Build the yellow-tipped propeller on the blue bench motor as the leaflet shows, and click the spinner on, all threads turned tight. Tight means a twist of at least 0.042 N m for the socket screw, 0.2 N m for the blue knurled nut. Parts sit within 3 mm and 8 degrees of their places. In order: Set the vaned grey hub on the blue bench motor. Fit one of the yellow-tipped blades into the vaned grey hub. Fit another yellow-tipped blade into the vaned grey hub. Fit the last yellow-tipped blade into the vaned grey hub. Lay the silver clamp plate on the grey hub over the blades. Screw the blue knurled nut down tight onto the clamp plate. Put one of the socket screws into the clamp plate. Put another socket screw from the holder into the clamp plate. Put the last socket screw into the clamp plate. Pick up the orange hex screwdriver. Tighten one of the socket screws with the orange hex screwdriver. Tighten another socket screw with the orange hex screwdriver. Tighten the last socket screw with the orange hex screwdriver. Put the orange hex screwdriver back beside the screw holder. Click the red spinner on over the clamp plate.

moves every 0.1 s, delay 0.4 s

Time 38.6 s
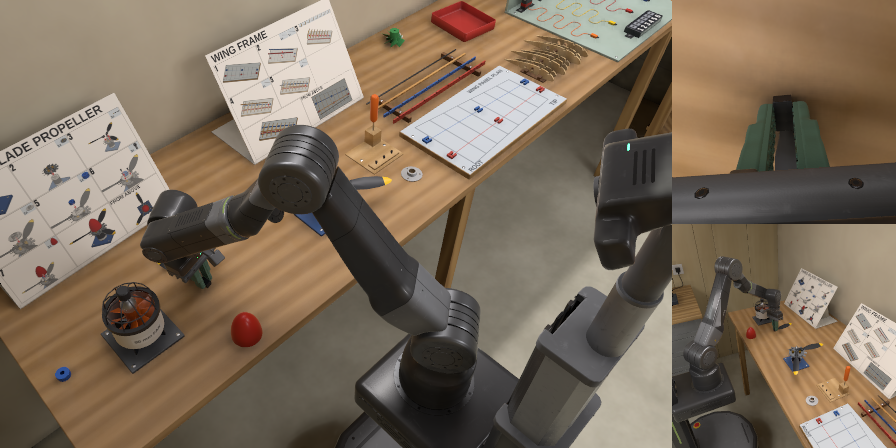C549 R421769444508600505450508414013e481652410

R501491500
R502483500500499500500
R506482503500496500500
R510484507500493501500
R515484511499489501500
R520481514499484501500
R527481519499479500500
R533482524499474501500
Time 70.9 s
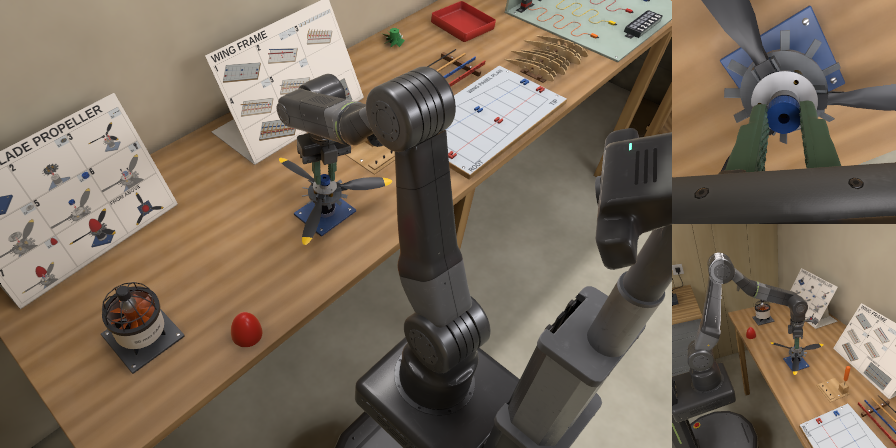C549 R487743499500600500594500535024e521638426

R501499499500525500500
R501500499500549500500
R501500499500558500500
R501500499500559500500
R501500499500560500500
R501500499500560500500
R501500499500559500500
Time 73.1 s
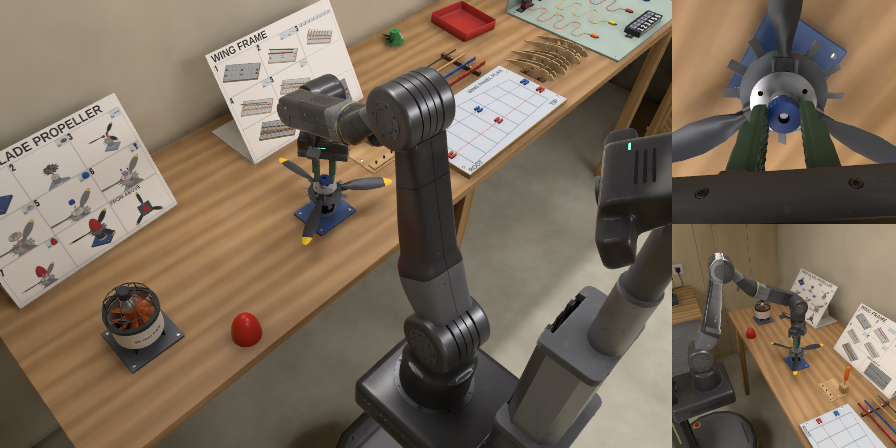C549 R487743499500600500403500526024e521638426

R501500499500559500500
R501500499499559500500
R501500499499560499500
R501500499499556499500
R501500499500535500500
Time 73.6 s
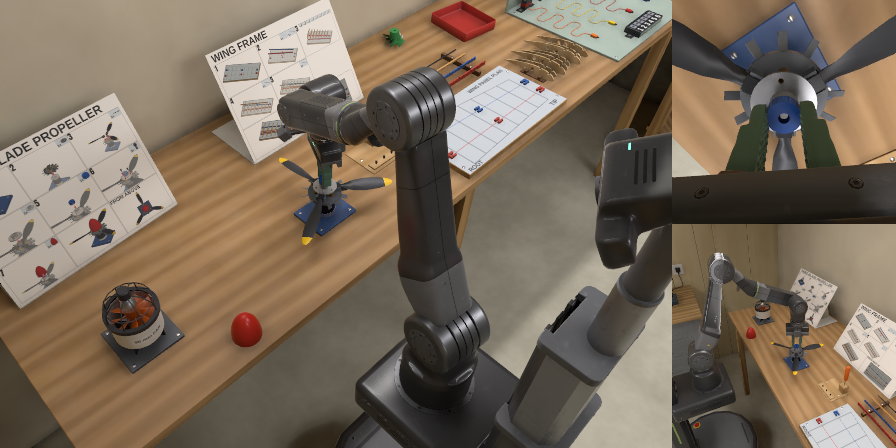C549 R487743499500600500479500598024e522638426

R501500499500513500500
hold
hold
R501500499500500500510
R501500499500500500509
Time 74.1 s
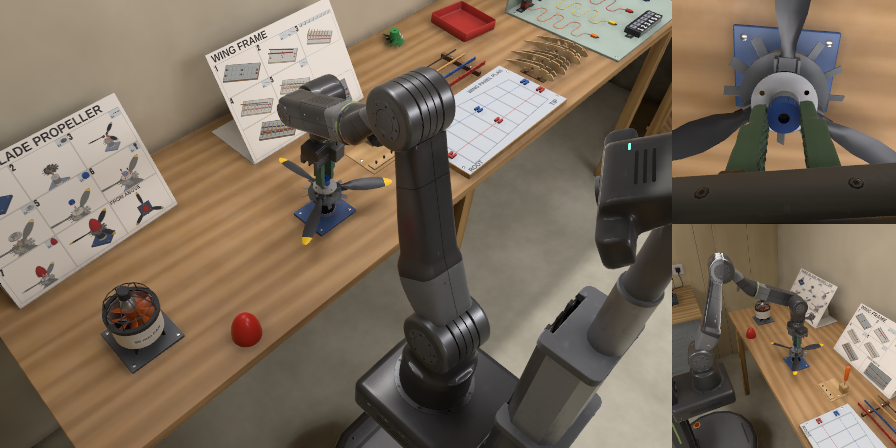C549 R487743499500600500560500580024e521638426

hold
hold
R500499499500496500500
R500499499500476500500
R500499500500455500500
R500499500500445500500
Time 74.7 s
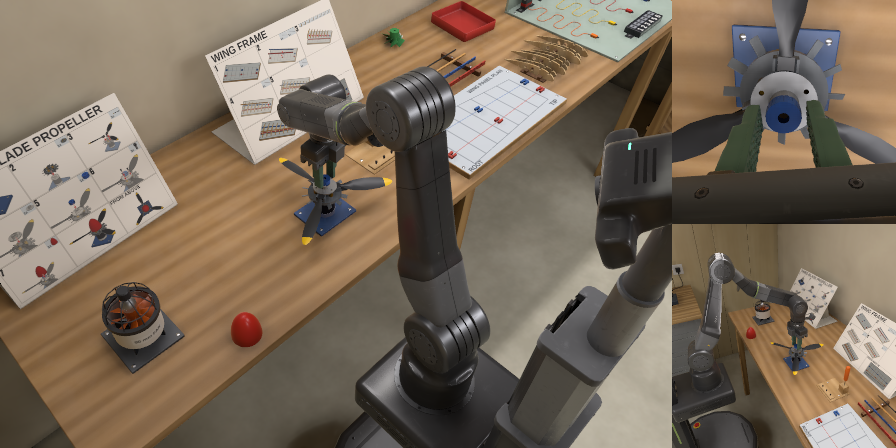C549 R487744498500600500561500579034e521638427

R500499499500443501500
R500499499500443501500
R501499499501443500500
R501500499501443500500
R500500499500443500500
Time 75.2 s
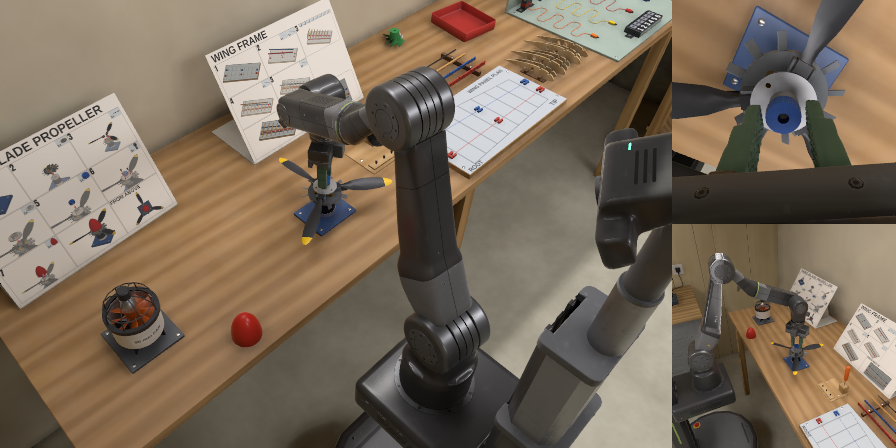C549 R487744499500600500511500599033e521638427

R500499499500443500500
R500499499500443500500
R501499499500443500500
R501500500500443500500
R500500499500443500500
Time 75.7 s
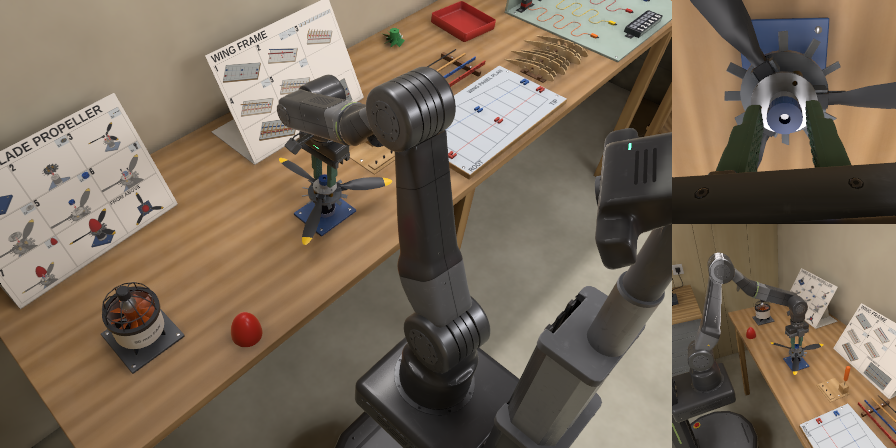C549 R487744499500600500419500558033e521638427

R500499499500443500500
R500499499500443500500
R501499499500443500500
R501500499500443500500
R501499499500443500500
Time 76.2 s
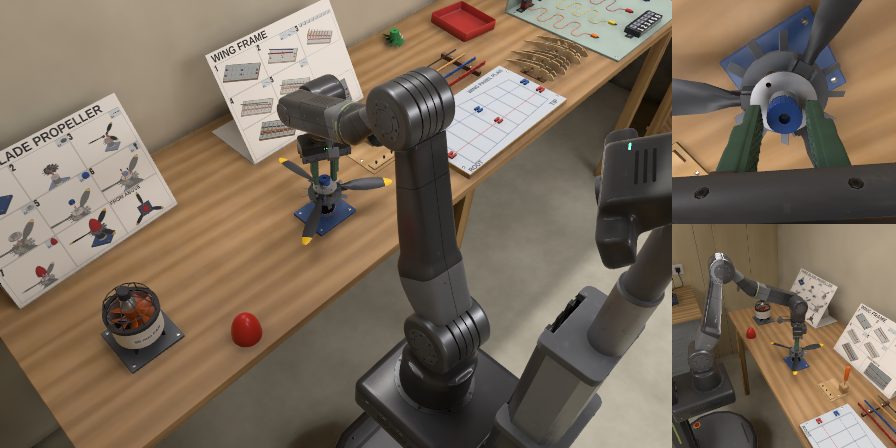C549 R487744499500600500409500458033e521638427

R500499499500443501500
R500499499500443501500
R501500499500443500500
R501500499501442500500
R500499499501442500500
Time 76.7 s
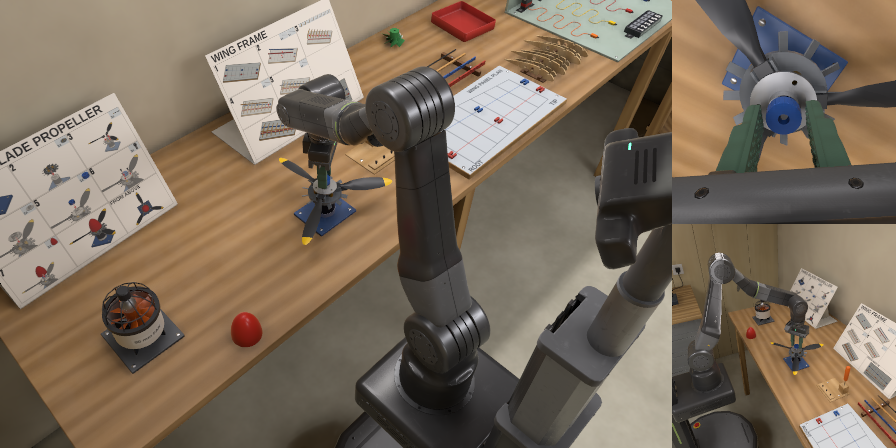C549 R487744499500600500492500400033e521638427

R500499499500443500500
R501499499500443500500
R501500500500447501468
R501499499500467501500
R500499499500488500500
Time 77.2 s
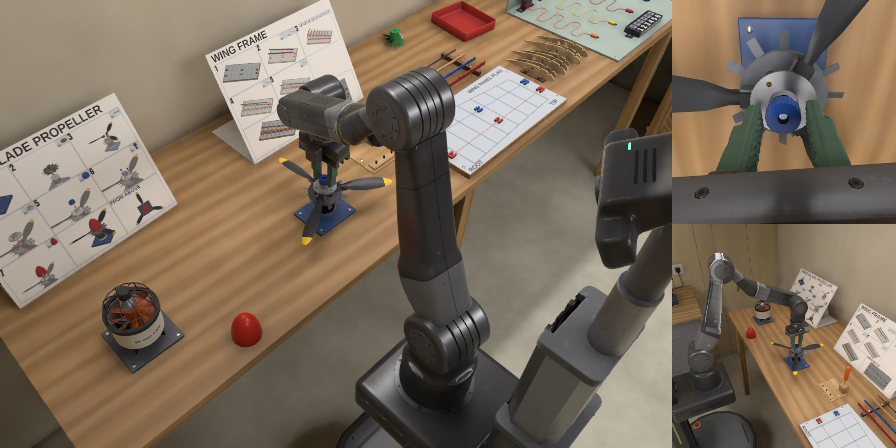C549 R487744498500600500583500445033e521638426

hold
hold
hold
R501500499500504500500
R501500499500523500500
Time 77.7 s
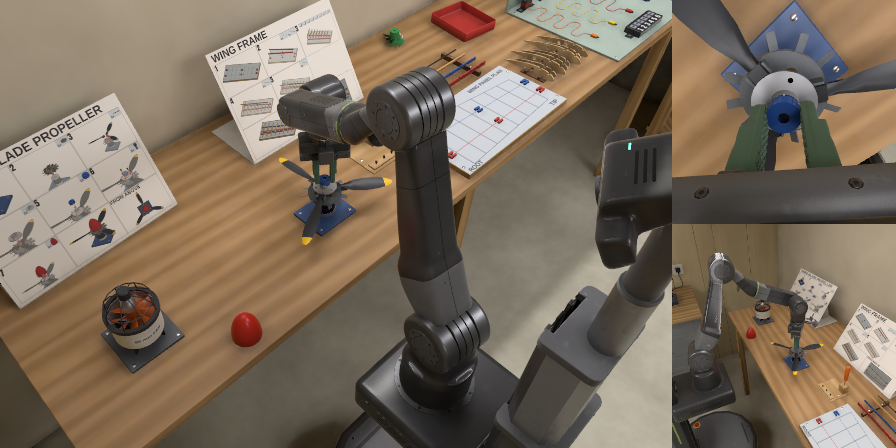C549 R487743498500600500599500513024e521638427

R501500499500544500500
R501500499500555499500
R501500499500557499500
R501500499500557500500
R501500499500557500500
R501500499499557499500
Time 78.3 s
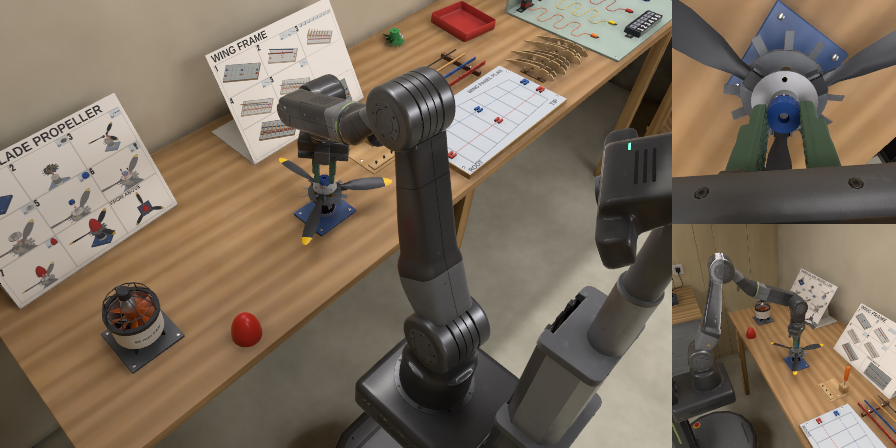C549 R487743498500600500600500490024e521638426

R501500499499557500500
R501500499500557500500
R501500499500558499500
R501500499499558500500
R501500499499557500500
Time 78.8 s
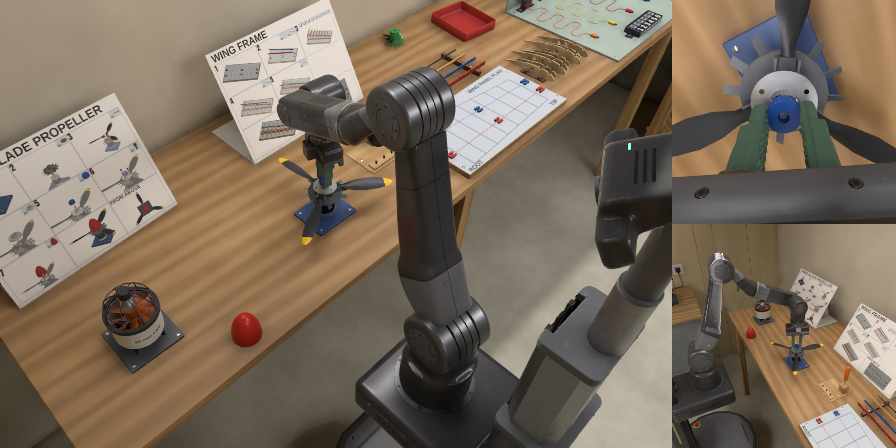C549 R487744499500600500531500405024e521638427

R501500499499557500500
R501500499499557500500
R501500499499557500500
R501500499500557500500
R501500499500557500500
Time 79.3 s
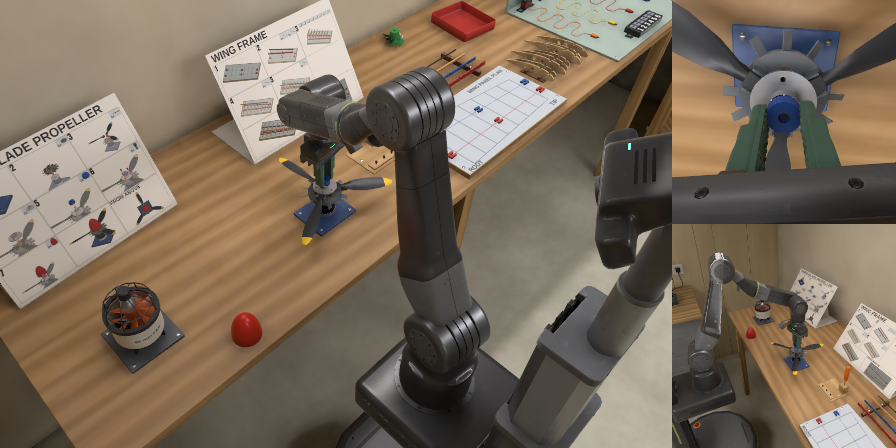C549 R487744499500600500440500420024e521638427

R501500499499557500500
R501500499499557500500
R501500499500557500500
R501500499500558500500
R500500499500558500500
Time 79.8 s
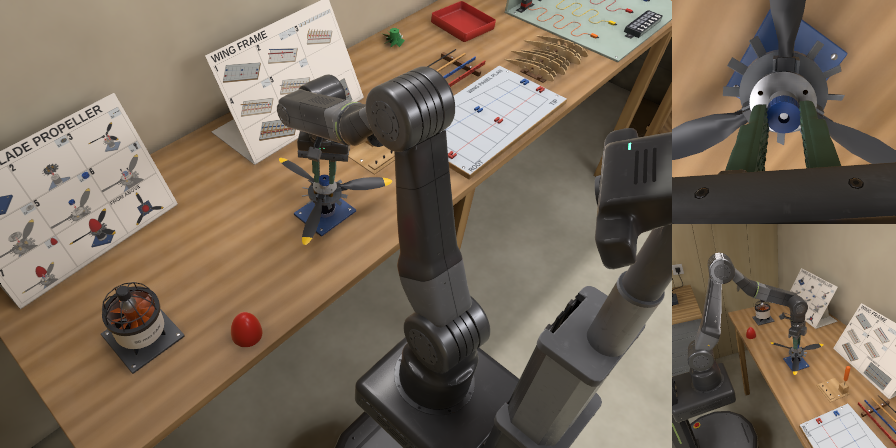C549 R487744499500600500403500523024e521638427

R500500499500557499500
R500500499500557500500
R500500499500557500500
R501500499499553500500
R501499499500534500500
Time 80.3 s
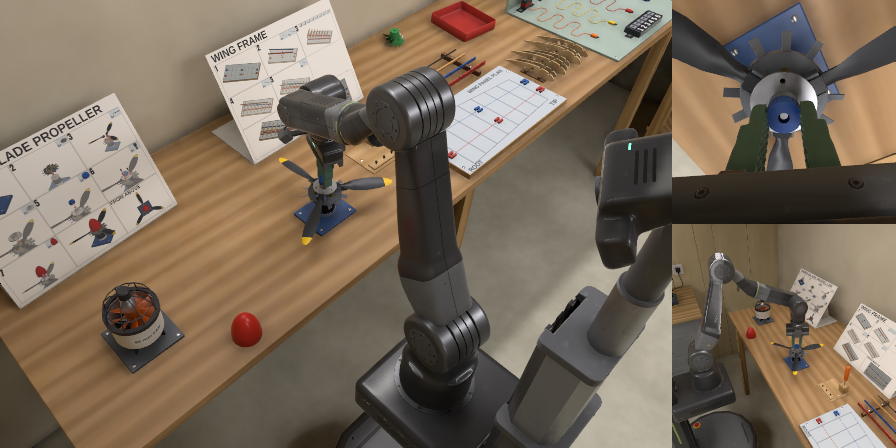C549 R487744499500600500472500596024e521638427

hold
hold
R500499499500500500500
R500499499500500500510
R500499499500500500509
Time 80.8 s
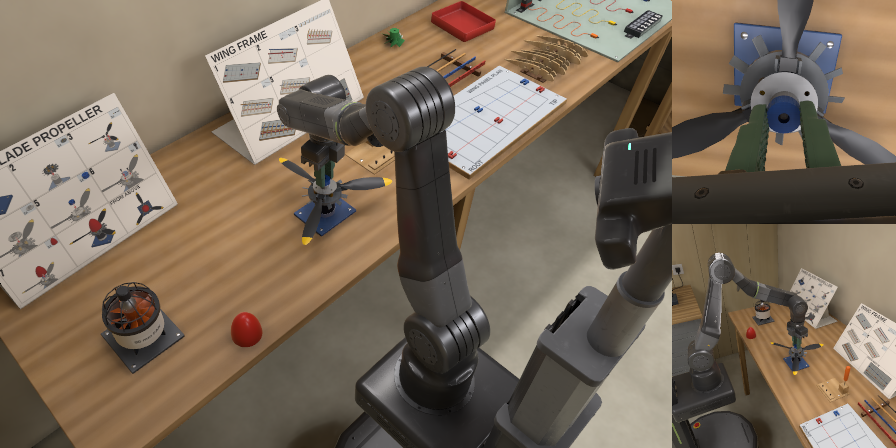C549 R487744499500600500557500582024e521638426

hold
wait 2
R501500499
R501500499500496500500
R501500499500477500500
R500499500500456500500
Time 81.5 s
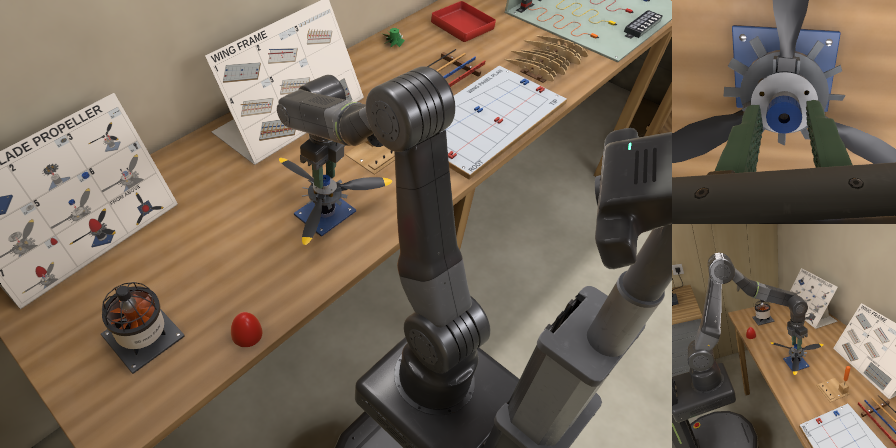C549 R487744498500600500561500579033e521638427

R500499500500445500500
R501499499500443500500
R501500499500443500500
R500499499500443501500
R500499499500443501500
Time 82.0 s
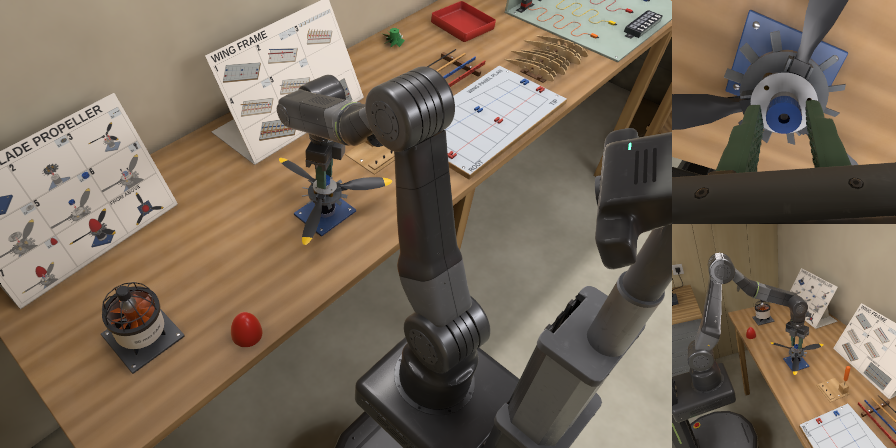C549 R487744499500600500521500598033e521638427

R501499499500443500500
R501500499500442500500
R500500499500442500500
R500499500500443500500
R500499499500443500500
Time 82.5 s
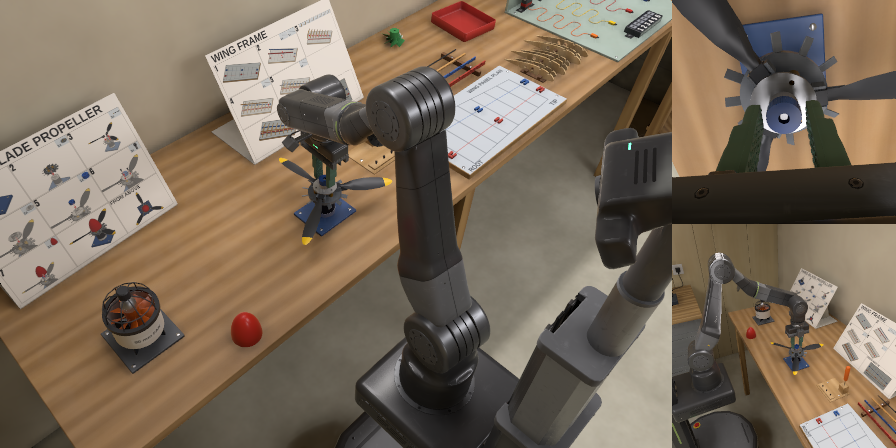C549 R487744499500600500426500567033e521638427

R500500499500443501500
R501500499500443501500
R501499499500443500500
R501499499501443500500
R500499499501443500500
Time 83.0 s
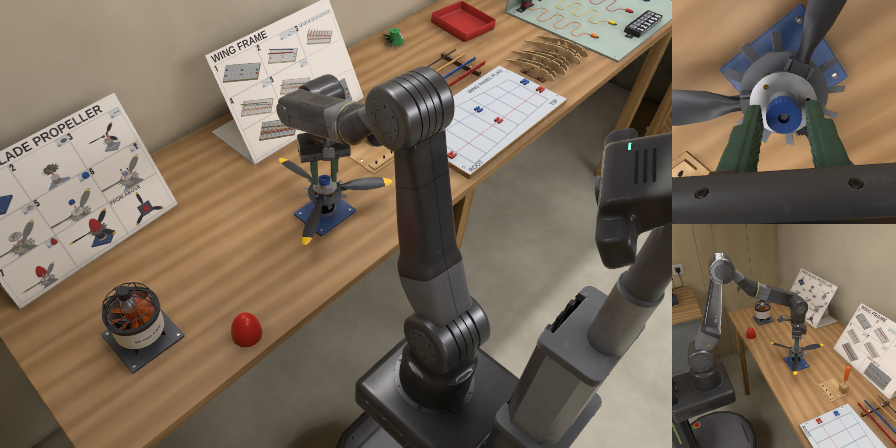C549 R487744499500600500406500467033e521638427

R500499499500443500500
R500499499500443500500
R501500499500443500500
R501500499500443500500
R500499499500443501500
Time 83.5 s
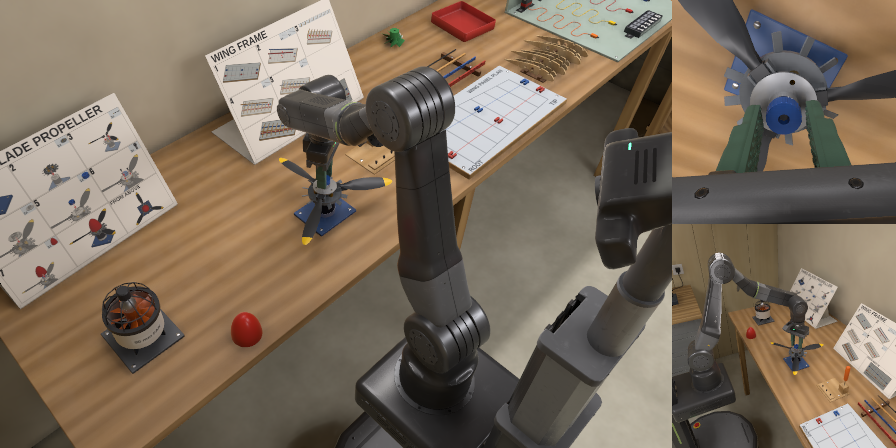C549 R487744498500600500482500402033e521638427

R500499499500443501500
R501499499501443500500
R501500499501443500500
R501499499500447500468
R501499500500466500500
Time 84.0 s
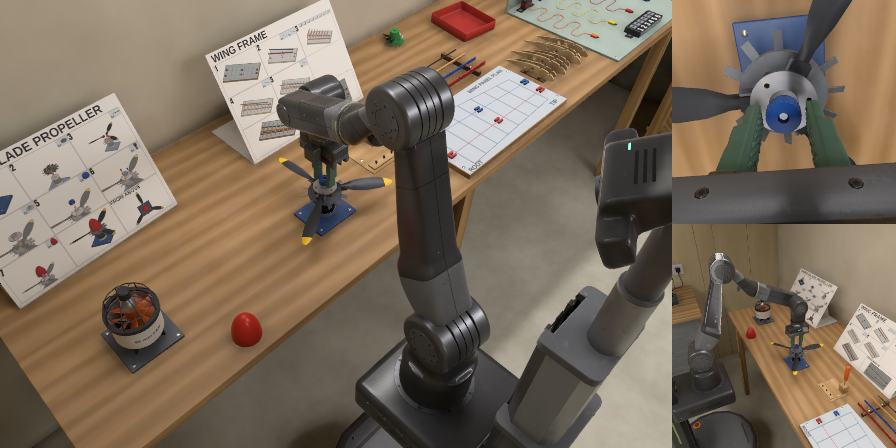C549 R487744498500600499577500436033e521638427

R500499500500487500500
hold
hold
hold
R501500499500504500500
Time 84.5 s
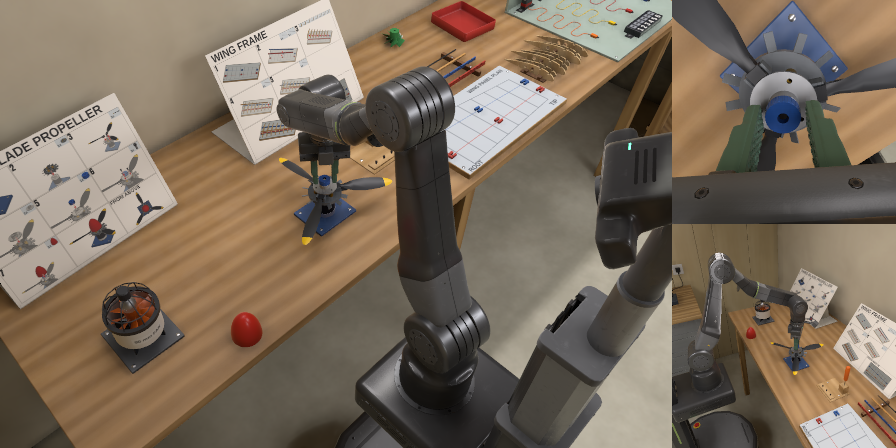C549 R487744499500600500599500513033e521638427

R501500499500524500500
R501500499500545500500
R501500499500555500500
R501500499500557500500
R500500499500557500500
R500500499500557500500
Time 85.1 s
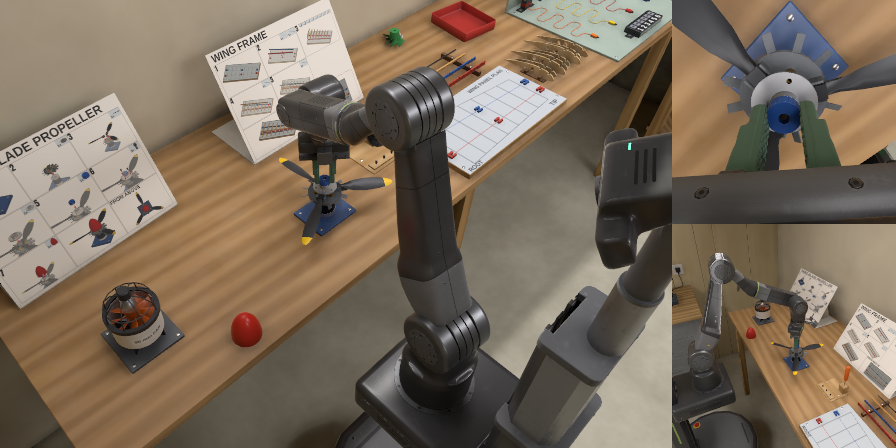C549 R487744499500600500600500507024e521638427

R500500499500557500500
R500500499500557500500
R501500499500557500500
R501500499500557500500
R501500499500557500500
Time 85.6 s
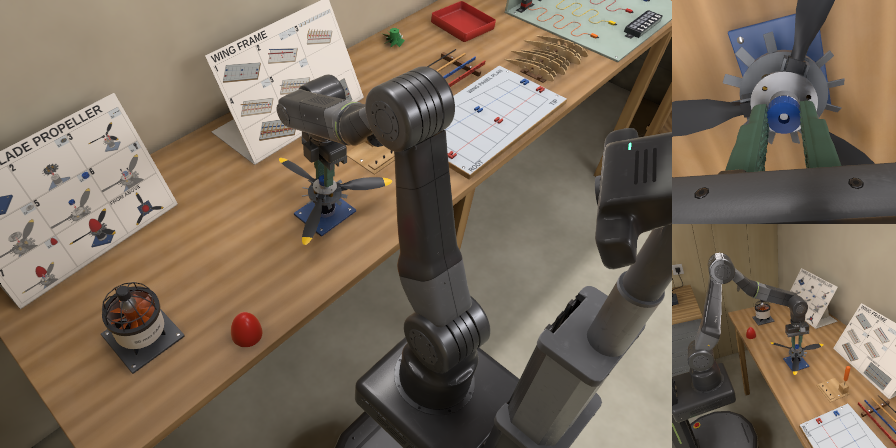C549 R487744499500600500550500413024e521638427

R501500499500557500500
R501500499499557500500
R501500499499558500500
R501500499500558500500
R501500499500557500500
